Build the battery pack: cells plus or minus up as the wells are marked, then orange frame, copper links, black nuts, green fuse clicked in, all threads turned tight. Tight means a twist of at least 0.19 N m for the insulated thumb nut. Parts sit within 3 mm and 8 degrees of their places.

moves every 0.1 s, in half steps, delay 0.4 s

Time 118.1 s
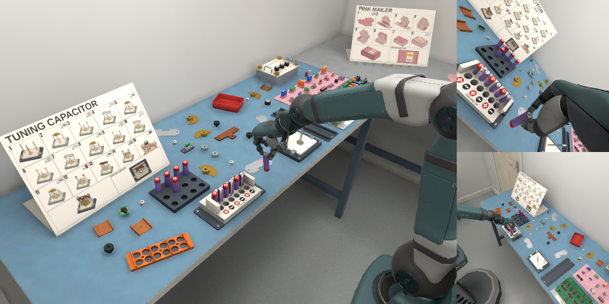C537 R531658459511599512427500568006t516531624i516561626m506544570e595567371

hold
R498500498
hold
hold
Rt500506499i501494498m500500499
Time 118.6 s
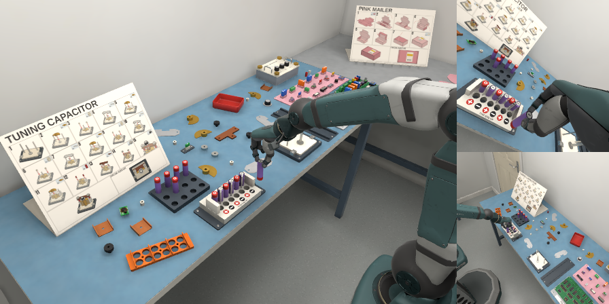C537 R528658451500600500439500579006t516531624i516561626m506544570e596567368

Rt500508498i501492497m500500497
Ri501492498
Rm500500497
Rt501508498m500500497
Rm500500497
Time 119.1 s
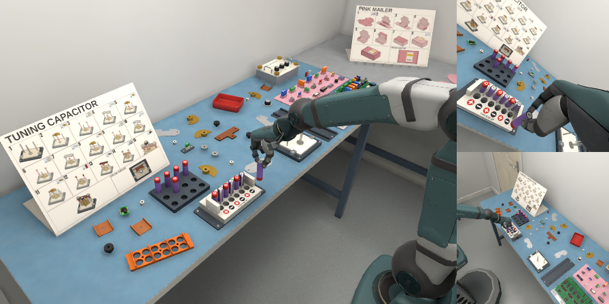C537 R528658451500600500439500579006t516532624i516561625m506544570e596567368

R498500502
R490500510500500502500m500501498
R477500520
R467504530500500502500
R462514535
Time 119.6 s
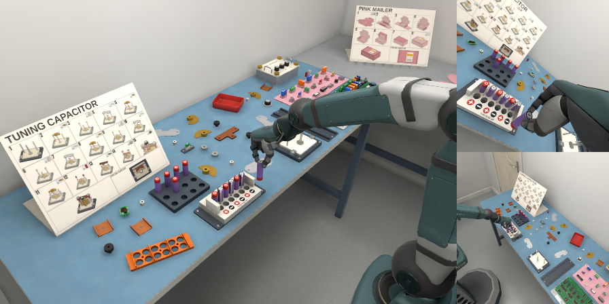C537 R528658451500600500439500579005t516532624i516560625m506544565e596567368

R472544527
R487570514
R498572502
R500558498
R502536498
